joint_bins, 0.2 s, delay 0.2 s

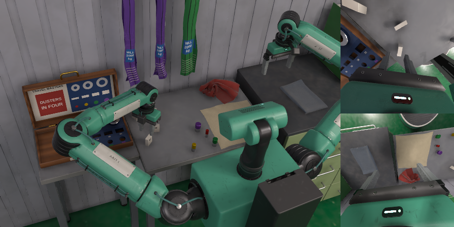R joints 152 60 -116 103 -54 111 -137, 442 -364 320, 0 0 -100, -1 100 0, 110. L joints 120 40 -112 111 110 -81 11, 523 172 82, -1 0 -100, -81 -59 0, 40. Torso joints 457. Base. Camera -528 555 1282, 65 -30 -70, -40 -92 3

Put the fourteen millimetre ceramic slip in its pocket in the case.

128 128 128 128 128 128 128 255 121 127 125 130 121 133 133 93 128 128 128 128
